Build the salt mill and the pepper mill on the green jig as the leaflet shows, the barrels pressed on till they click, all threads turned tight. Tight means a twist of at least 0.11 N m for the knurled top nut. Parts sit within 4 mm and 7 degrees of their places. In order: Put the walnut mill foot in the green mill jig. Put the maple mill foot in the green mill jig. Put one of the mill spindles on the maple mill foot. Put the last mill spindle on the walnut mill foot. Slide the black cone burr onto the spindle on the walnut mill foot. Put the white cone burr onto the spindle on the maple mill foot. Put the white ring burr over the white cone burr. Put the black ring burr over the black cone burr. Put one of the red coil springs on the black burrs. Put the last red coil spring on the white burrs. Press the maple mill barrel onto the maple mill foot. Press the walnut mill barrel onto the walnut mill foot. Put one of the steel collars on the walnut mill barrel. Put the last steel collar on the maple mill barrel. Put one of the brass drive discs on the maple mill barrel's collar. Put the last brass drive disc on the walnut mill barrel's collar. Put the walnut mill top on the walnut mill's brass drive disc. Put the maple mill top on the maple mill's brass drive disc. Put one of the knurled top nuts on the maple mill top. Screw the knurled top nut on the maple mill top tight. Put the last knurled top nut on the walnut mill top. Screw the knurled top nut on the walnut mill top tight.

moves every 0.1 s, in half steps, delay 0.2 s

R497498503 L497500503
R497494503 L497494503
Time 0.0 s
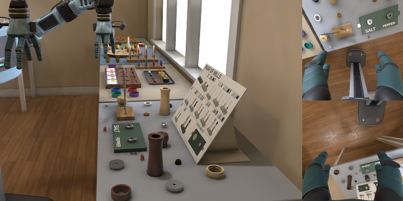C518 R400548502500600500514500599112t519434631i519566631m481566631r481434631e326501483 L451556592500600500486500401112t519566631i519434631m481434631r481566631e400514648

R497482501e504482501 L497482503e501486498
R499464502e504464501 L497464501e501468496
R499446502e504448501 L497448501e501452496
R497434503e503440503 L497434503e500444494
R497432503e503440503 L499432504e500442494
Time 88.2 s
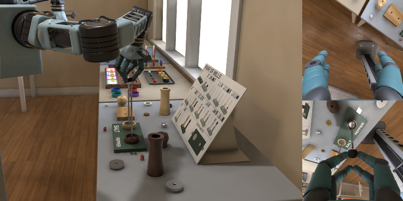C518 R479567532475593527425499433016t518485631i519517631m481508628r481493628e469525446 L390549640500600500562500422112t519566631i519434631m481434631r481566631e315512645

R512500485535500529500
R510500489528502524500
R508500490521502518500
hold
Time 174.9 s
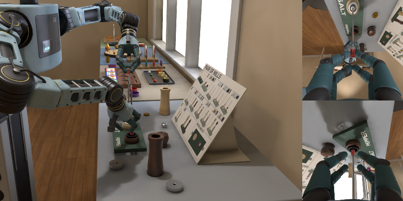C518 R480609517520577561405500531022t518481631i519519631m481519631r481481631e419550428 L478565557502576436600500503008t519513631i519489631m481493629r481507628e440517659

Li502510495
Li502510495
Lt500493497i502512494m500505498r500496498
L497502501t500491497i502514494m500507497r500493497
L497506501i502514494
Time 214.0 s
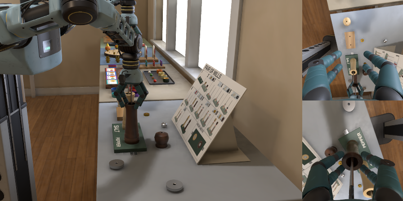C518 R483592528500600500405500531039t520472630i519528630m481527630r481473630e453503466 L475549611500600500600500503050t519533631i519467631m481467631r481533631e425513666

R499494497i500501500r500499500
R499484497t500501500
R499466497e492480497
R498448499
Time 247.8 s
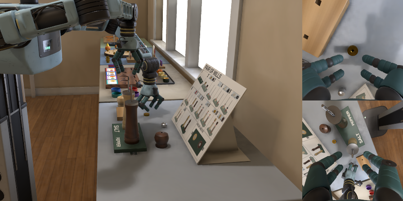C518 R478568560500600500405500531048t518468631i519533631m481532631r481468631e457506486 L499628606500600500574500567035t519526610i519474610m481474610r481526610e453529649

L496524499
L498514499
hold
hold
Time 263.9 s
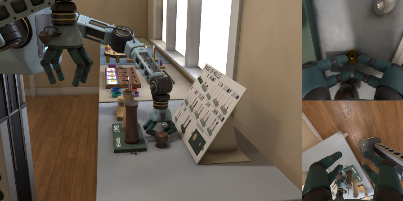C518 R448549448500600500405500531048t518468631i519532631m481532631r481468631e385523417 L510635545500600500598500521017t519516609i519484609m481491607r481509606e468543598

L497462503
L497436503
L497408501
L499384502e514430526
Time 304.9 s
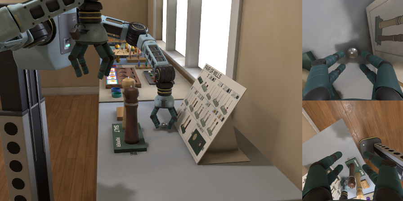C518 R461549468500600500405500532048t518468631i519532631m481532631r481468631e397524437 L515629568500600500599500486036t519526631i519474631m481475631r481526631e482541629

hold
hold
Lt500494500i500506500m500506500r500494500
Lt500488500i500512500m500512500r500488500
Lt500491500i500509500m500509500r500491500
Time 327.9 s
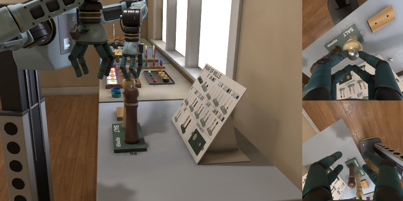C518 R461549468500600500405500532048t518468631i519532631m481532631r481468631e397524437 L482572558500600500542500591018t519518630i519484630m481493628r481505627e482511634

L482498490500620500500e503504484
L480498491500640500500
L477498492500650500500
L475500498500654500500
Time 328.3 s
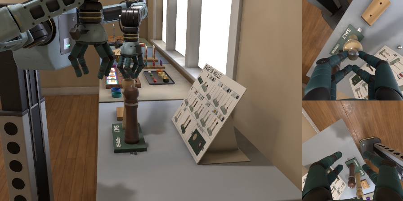C518 R461549468500600500405500532048t518468631i519532631m481532631r481468631e397524437 L481572556500600500575500567018t519518630i519484631m481493628r481505627e483512633

L474500502500654500500
L474498508498654499500
L476498513498654499500
L479498518500654500500
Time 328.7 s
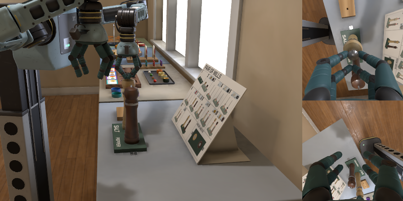C518 R460549467500600500405500532048t518468631i519532631m481532631r481468631e397524437 L477572555500600500599500488018t519518630i519484631m481493628r481505627e483514632

L482500521500654500500
L488500523500654500500
L492500525500654500500e497508520
L497498527500656500500e496504524
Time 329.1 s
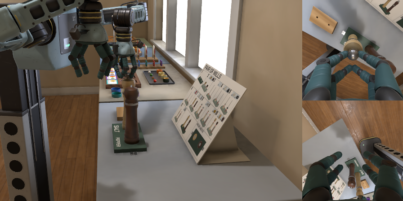C518 R461549468500600500405500532048t518468631i519532631m481532631r481468631e397524437 L474572557500600500556500417018t519518630i519484631m481493628r481505627e483516634

L502498526500656500500
L507498523500654500500
L512500521500654500500
L515500518500654500500
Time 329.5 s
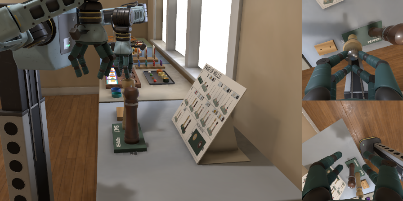C518 R460549468500600500405500532048t518468631i519532631m481532631r481468631e397524437 L474572561500600500472500404018t519518630i519484631m481493628r481505627e483518637

L518500515498656499500
L521500512500656500500
L521500505500654500500
L522498499500654500500e501500498
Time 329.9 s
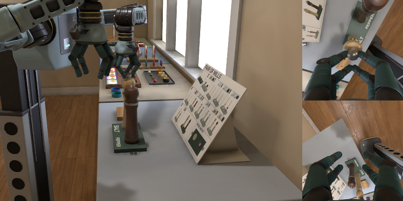C518 R461549468500600500405500532048t518468631i519532631m481532631r481468631e397524437 L476572564500600500409500459018t519518630i519484631m481493628r481505627e482520640

L521498494500654500500
L518500489500656500500
L515500486500652500500
L509500486500632500500
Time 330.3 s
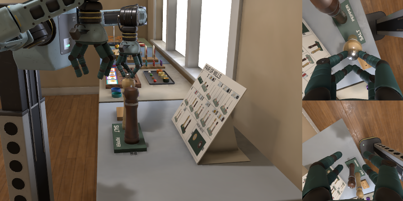C518 R461549468500600500405500532048t518468631i519532631m481532631r481468631e397524437 L480572564500600500415500552018t519518630i519484631m481493628r481505627e482521640

L506498489500604500500
L502498494500566500500
hold
hold
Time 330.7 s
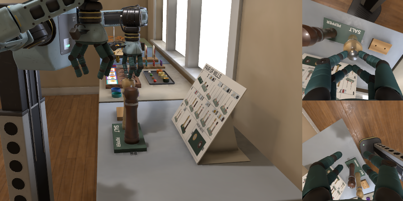C518 R461549467500600500405500532048t518468631i519532631m481532631r481468631e397524437 L482572562500600500464500593018t519518630i519484631m481493628r481505627e483522638

hold
hold
hold
Lt500494498i500511496m500505498r500495498
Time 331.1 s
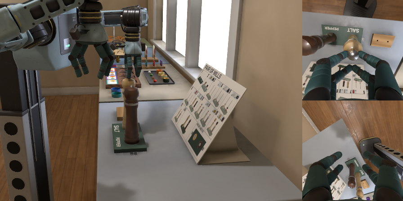C518 R461549468500600500405500532048t518468631i519532631m481532631r481468631e397524437 L483572561500600500478500597018t519518630i519484631m481493628r481505627e483522637

Lt500499500i500499500m500499500r500499500
Lt500502500i500498500m500498500r500502500
L497500501t500504500i500496500m500496500r500504500
L497500501t500506500i500495500m500490501r500512501
Lt500505500i500495500m500488502r500514502
Lt500501500m500489502r500513502
Lm500493502r500509502
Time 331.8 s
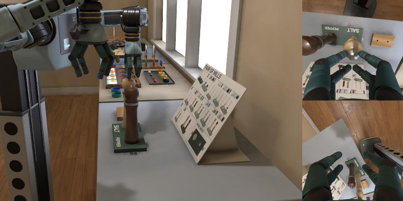C518 R460549468500600500405500532048t518468631i519532631m481532631r481468631e397524437 L483572561500600500478500597027t519522630i519479631m481488628r481509628e483522637

L498498506500488500500m500496501
L497498509500464500500t500500501m500497501
L494498513500430500500r500502501
L490500518498394499500
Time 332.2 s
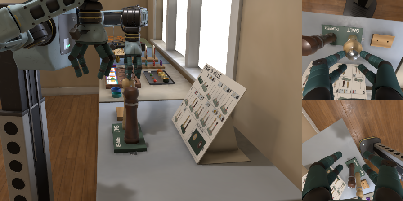C518 R460549468500600500405500532048t518468631i519532631m481532631r481468631e397524437 L482572561500600500476500597032t519524630i519476631m481478630r481522630e483522637

L485500518498368499500
L482500517500354500500e496490518
L478498514500348500500
L476498509500348500500
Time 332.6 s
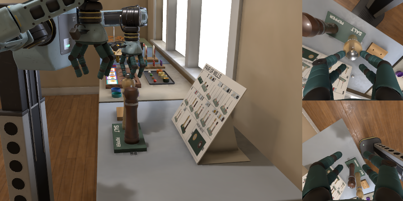C518 R461549468500600500405500532048t518468631i519532631m481532631r481468631e397524437 L481572563500600500433500574032t519524631i519476631m481476631r481524631e482522640

L473498504500346500500
L475500500500346500500
L474500495500346500500
L478500490500346500500
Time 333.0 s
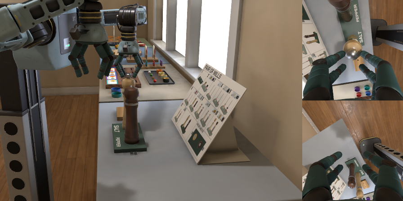C518 R460549468500600500405500532048t518468631i519532631m481532631r481468631e397524437 L478572564500600500400500498032t519524631i519476631m481476631r481524631e482520641

L479498487500346500500e503484484
L485498482500346500500
L490498480500346500500
L494500479500346500500
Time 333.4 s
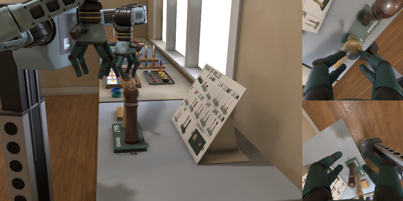C518 R461549468500600500405500532048t518468631i519532631m481532631r481468631e397524437 L474572563500600500437500423032t519524631i519476631m481476631r481524631e482519639

L499500478500344500500
L505500479500344500500
L508498482500346500500
L514498484501346498500
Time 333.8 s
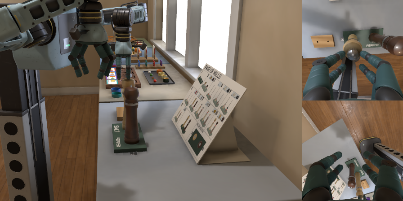C518 R460549467500600500405500532048t518468631i519532631m481532631r481468631e397524437 L474572559500600500518500402032t519524631i519476631m481476631r481524631e483517635

L517498489501346498500
L520500492501346498500
L522500499500346500500
L522500503498346499500e497484503
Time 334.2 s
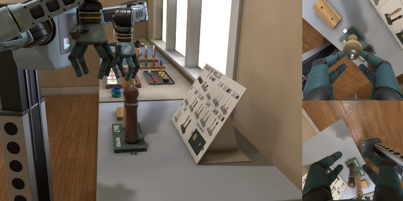C518 R460549468500600500405500532048t518468631i519532631m481532631r481468631e397524437 L476572556500600500587500450032t519524631i519476631m481476631r481524631e483515632

L523498508498346499500
L520498511500346500500
L516498516500358500500
L512500515500382500500
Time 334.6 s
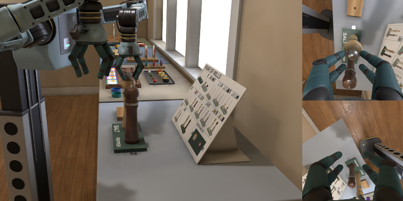C518 R461549468500600500405500532048t518468631i519532631m481532631r481468631e397524437 L480572556500600500594500533032t519524631i519476631m481476631r481524631e483513632

L506500513500416500500
L501500509500452500500
hold
hold
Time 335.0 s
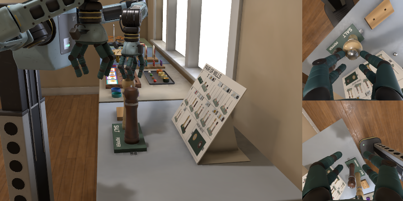C518 R460549468500600500405500532048t518468631i519532631m481532631r481468631e397524437 L482572558500600500551500586032t519524631i519476631m481476631r481524631e482511634

hold
hold
Lt500493500i500506500m500506500r500494500
Lt500497500i500502500m500502500r500498500
Lt500494498i500509498m500509498r500491498
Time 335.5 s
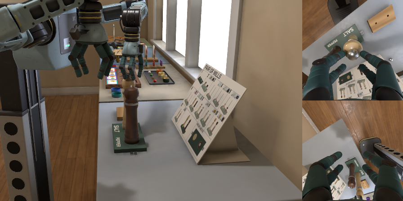C518 R460549467500600500405500532048t518468631i519532631m481532631r481468631e397524437 L482572558500600500542500591032t519524631i519476631m481476631r481524631e482511634

Lt500494500i500505500m500505500r500495500
Lt500495500r500495500
Lt500501501i500498501m500503501r500497501
Lt500498499i500503499m500501500r500499500
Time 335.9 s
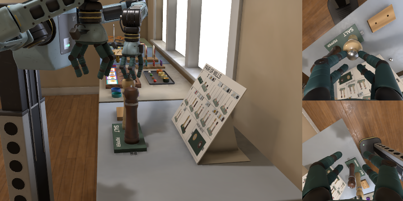C518 R460549468500600500405500532048t518468631i519532631m481532631r481468631e397524437 L482572558500600500542500591022t519519631i519481631m481483630r481517630e482511634

L499500502t500492497i500511496m500508497r500492497
Lt500487495i500518493m500514493r500485493
Lt500486494i500521491m500516492r500483492
L497498501500504500500t500487495i500521492m500511495r500489495
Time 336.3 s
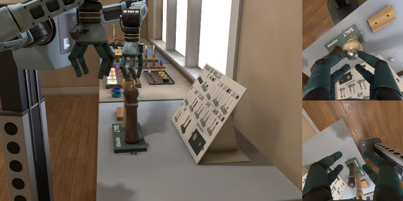C518 R460549468500600500405500532048t518468631i519532631m481532631r481468631e397524437 L482572558500600500542500591020t519517631i519481631m481488630r481512630e482511634

L496498499500524500500
L493498496500550500500
L488498492500588500500
L482498490500620500500
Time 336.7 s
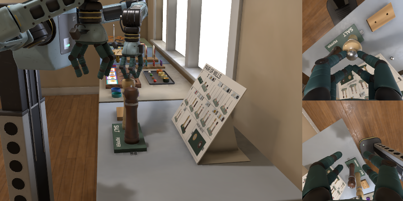C518 R461549468500600500405500532048t518468631i519532631m481532631r481468631e397524437 L482572558500600500548500588019t519516630i519481631m481494627r481506627e482511634

L479498488498640499500
L475498492498650499500
L475500498500652500500
L473500504500654500500
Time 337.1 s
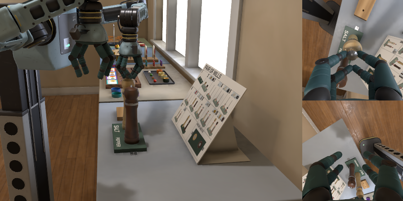C518 R461549467500600500405500532048t518468631i519532631m481532631r481468631e397524437 L480572556500600500592500540019t519516630i519481631m481494627r481506627e483513632

L474498508500654500500e501504504
L476498513500654500500
L479498518500654500500
L482500521500654500500
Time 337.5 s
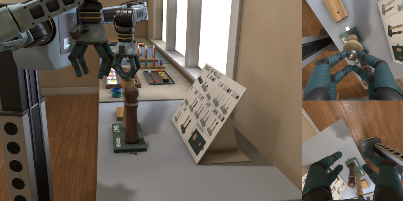C518 R461549467500600500405500532048t518468631i519532631m481532631r481468631e397524437 L476572556500600500590500457018t519516630i519481631m481494627r481506627e483515632

L487500525500654500500
L493500527500654500500
L497498527500654500500
L502498526500654500500
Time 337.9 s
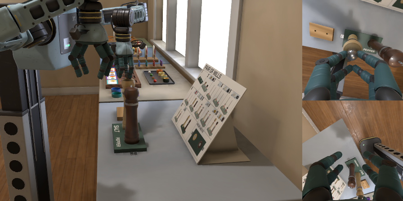C518 R460549468500600500405500532048t518468631i519532631m481532631r481468631e397524437 L474573559500600500526500403018t519516630i519481631m481494627r481506627e483516634

L507500523500654500500
L512500521500654500500
L517500518500656500500
L520500515500656500500e497504516
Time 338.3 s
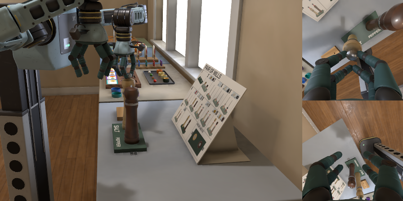C518 R461549468500600500405500532048t518468631i519532631m481532631r481468631e397524437 L474573562500600500443500418018t519516630i519481631m481494627r481506627e483519638

L521498512500654500500
L521498505500654500500
L522500499500654500500
L521500494500654500500
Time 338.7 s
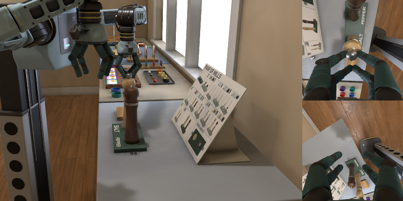C518 R460549468500600500405500532048t518468631i519532631m481532631r481468631e397523437 L478573565500600500400500501018t519516630i519481631m481494627r481506627e482520641

L518500489498656499500
L515500486498652499500
L510500484500632500500
L506498487500604500500
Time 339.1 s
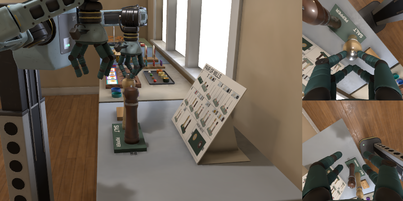C518 R460549468500600500405500532048t518468631i519532631m481532631r481468631e397523437 L481573563500600500428500569018t519516630i519481631m481494627r481506627e482521640

L503498492500566500500
Li501521491r500492496
Lt499490497i501518493m500505498r500495498
Lt499494499i501513496m500500501r500500501
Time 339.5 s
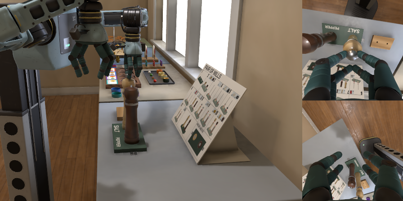C518 R461549467500600500405500532048t518468631i519533631m481532631r481468631e397524437 L483573561499600500475500597018t519516630i519481631m481494627r481506627e483522638

Lt499495499i501510497m500498501r500502501
Li501510497
Lt500497499i500505499
Lt500499500i500501500m500501500r500499500
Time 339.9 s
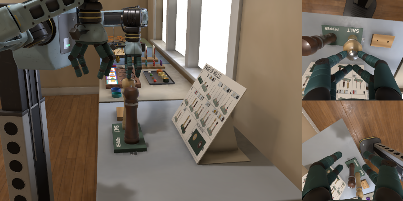C518 R460549468500600500405500532048t518468631i519532631m481532631r481468631e397523437 L483573561500600500478500598020t518517631i519481631m481492628r481507628e483522637

Lt500502500i500498500m500499500r500501500
Lt500504500i500496500m500497500r500503500
Lt500507499i500493499m500489501r500511501
Lm500488502r500513502
Lt500503500i500499500m500489502r500511502
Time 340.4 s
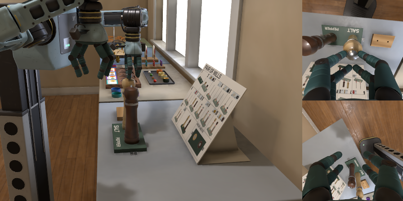C518 R460549468500600500405500532048t518468631i519532631m481532631r481468631e397523437 L483573561500600500478500597024t518519631i519479631m481491628r481509628e483522637

Lm500493502r500508502
L497500503500488500500m500495501
L497500508500466500500
L494500513500434500500e497492508
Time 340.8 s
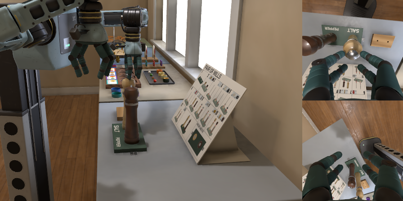C518 R460549468500600500405500532048t518468631i519532631m481532631r481468631e397523437 L483573561500600500478500597033t518525631i519475631m481479630r481521630e483522637

L490498516500402500500r500501500
L487498519501378498500
L483498518500364500500
L480500514500358500500
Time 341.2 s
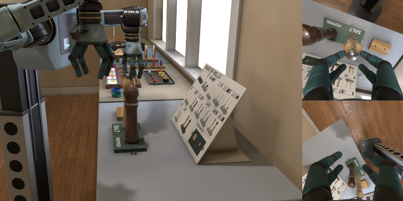C518 R461549468500600500405500532048t518468631i519532631m481532631r481468631e397524437 L482573562500600500450500586032t518525631i519476631m481477631r481523631e483522639

L477500511500356500500
L475500506500356500500
L476498502500356500500
L476498496500356500500e501488496
